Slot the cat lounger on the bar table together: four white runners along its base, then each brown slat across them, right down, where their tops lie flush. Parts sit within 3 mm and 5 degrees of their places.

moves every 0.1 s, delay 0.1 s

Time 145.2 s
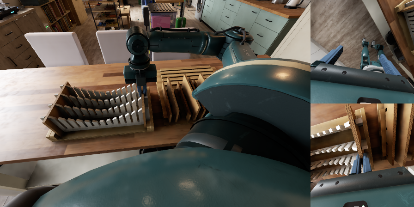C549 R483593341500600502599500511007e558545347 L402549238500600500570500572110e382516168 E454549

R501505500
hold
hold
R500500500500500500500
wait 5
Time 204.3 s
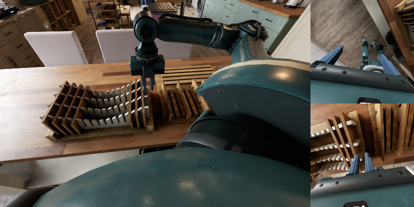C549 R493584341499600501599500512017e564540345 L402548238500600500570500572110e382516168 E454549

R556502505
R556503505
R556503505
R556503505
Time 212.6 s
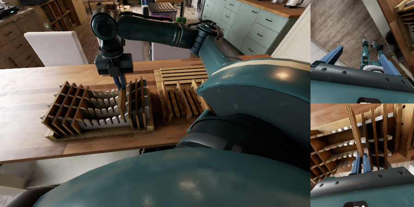C549 R464582339500600500599500512007e537542351 L402548238500600500570500572110e382516168 E454549

R500512499
R500512500
R500513500
R500513500
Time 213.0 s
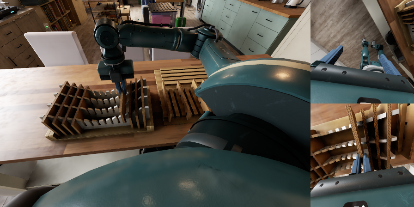C549 R464588339500600500599500512007e537545351 L402548238500600500570500572110e382516168 E454549

R500512500
R500512500
R500512500
R500512500
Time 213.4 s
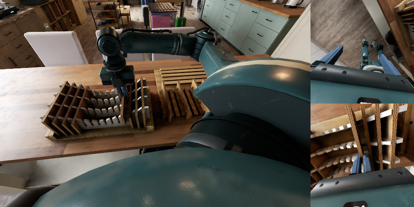C549 R464593339500600500599500511007e538547351 L402548238500600500570500572110e382516168 E454549

R501512500
R501513500
R501512500
R500511500
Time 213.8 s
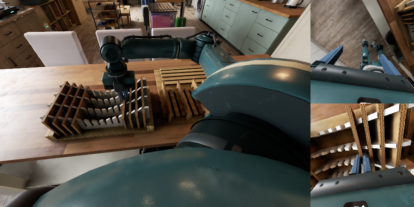C549 R464598339499600500599501511007e538549351 L402548238500600500570500572110e383516168 E454549

R500509500
hold
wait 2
R500500500
hold
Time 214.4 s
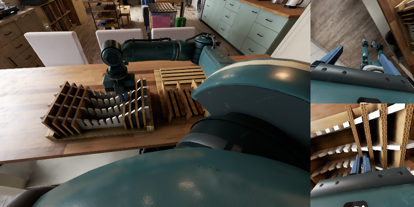C549 R464600339500600500599500511007e538550351 L402548238500600500570500572110e382516168 E454549

hold
hold
R500500501500500500510
hold
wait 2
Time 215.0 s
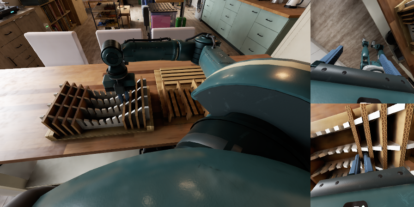C549 R464600339500600500599500511016e538550351 L402548238500600500570500572110e382516168 E454549

R500498499
R500494499
R500485499
R501472500
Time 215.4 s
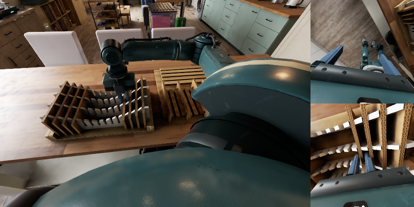C549 R464599339500600500599500511017e538550351 L402548238500600500570500572110e382516168 E454549

R507465500
R521468500
R535477500
R547486500
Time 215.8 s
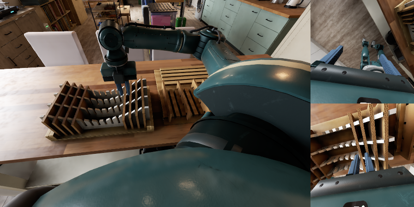C549 R468587339500600500599500511017e541545351 L402548238500600500570500572110e383516168 E454549

R552495500
R554502500
R553509499
R549515499
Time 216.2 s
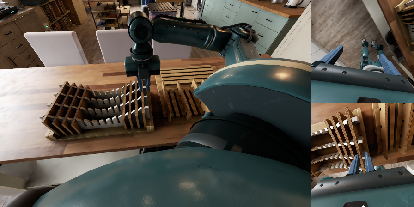C549 R489584339499600501599501511017e563542345 L402548238500600500570500572110e382516168 E454549

R542518499
R532519500
R521517500
R511514500
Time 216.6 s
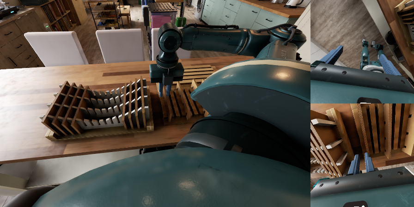C549 R507591339499600500599501511017e582539334 L402548238500600500570500572110e382516168 E454549

R505509500
R501504500
hold
hold
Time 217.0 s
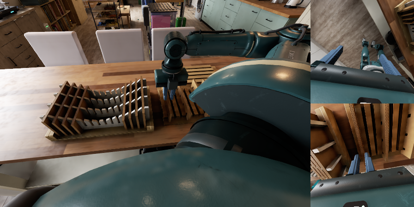C549 R510595339500600500599500511017e585539331 L402548238500600500570500572110e382516168 E454549

hold
hold
R500502506
R499505512
R498509518
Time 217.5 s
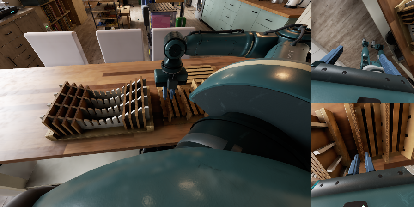C549 R510596340500600500599500511017e585539331 L402548238500600500570500572110e382516168 E454549

R498511522
R499515519
R499517513
R499514507
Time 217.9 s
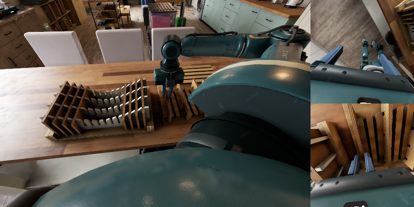C549 R509601348500600500599500511017e583540333 L402548238500600500570500572110e382516168 E454549

R499509503
R500505502
hold
hold
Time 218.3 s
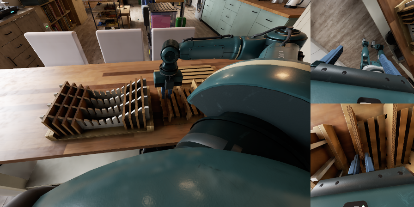C549 R509605350500600500599500511017e582541334 L402548238500600500570500572110e382516168 E454549

R500500499500500500483
hold
hold
hold
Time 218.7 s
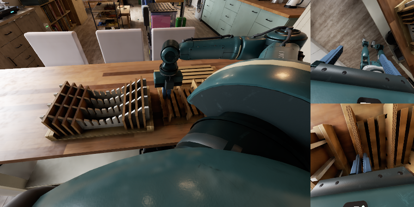C549 R509605350500600500599500511007e582541334 L402548238500600500570500572110e382516168 E454549

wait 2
R500494500
R500486500
R498474500
R494465500
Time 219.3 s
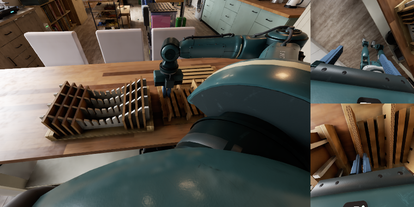C549 R509602349500600500599500511007e582540334 L402548238500600500570500572110e382516168 E454549

R486459498
R476457496
R469459495e468500523
R465462494e461497524
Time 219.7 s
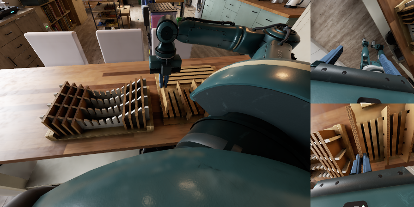C549 R502583348499600500599501511007e573541340 L402548238500600500570500572110e382516168 E454549

R459472493e454497524
R453483492
R450493491
R449501490
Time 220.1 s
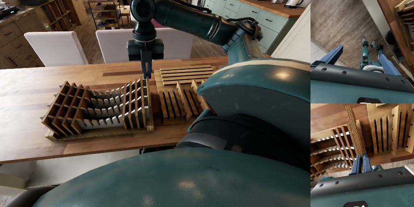C549 R486573346500600500599500512007e558540347 L402548238500600500570500572110e382516168 E454549

R449506490
R449509490
R449510491
R449510491
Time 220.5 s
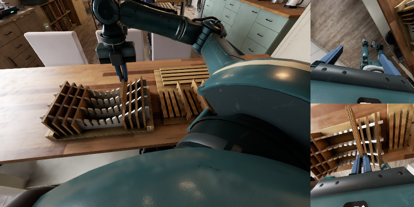C549 R465574342500600500599500511007e536541352 L402548238500600500570500572110e382516168 E454549

R449510491e454499495
R450511491
R453509492
R456509493
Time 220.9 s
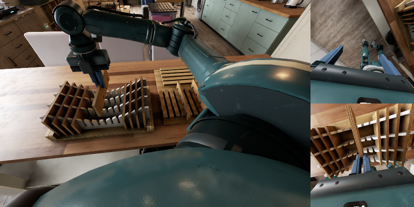C549 R443578338501600500599499511007e515541349 L402548238500600500570500572110e382516168 E454549

R464508494
R473507495
R484507498
R493507500
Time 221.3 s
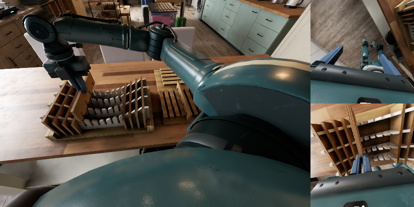C549 R427582335500600500599500511007e500542344 L402548238500600500570500572110e383516168 E454549

R498505500
hold
hold
hold
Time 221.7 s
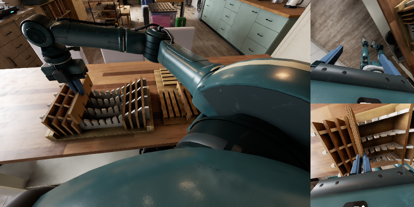C549 R425584335500600500599500511007e498543344 L402548238500600500570500572110e382516168 E454549

hold
R501505501
R501510502
R501512501
R500512501
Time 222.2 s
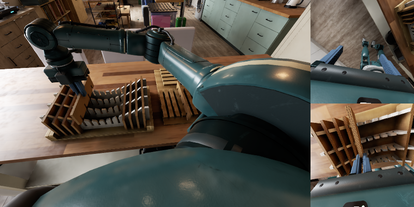C549 R425586335500600500599500511007e499544344 L402548238500600500570500572110e382516168 E454549

R500512500
R500512500
R500513500
R500513500
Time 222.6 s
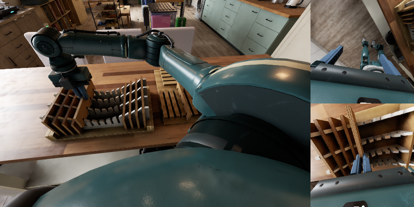C549 R425591335500600500599500511007e499547344 L402548238500600500570500572110e382516168 E454549

R500512500
R500512500
R501513500
R501513500
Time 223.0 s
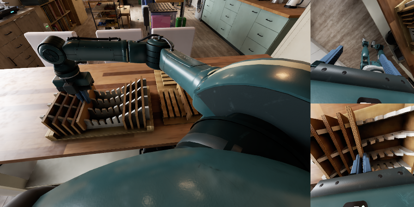C549 R425597335500600500599500511007e500549344 L402548238500600500570500572110e383516168 E454549

R501513500
R501513499e501502500
R501511499
R501509499
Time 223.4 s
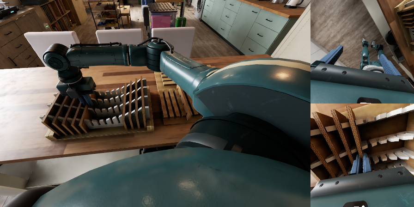C549 R425602335499600501599500511007e500551343 L402548238500600500570500572110e383516168 E454549

hold
hold
R500500500500500500500
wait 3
R500500500500500500510
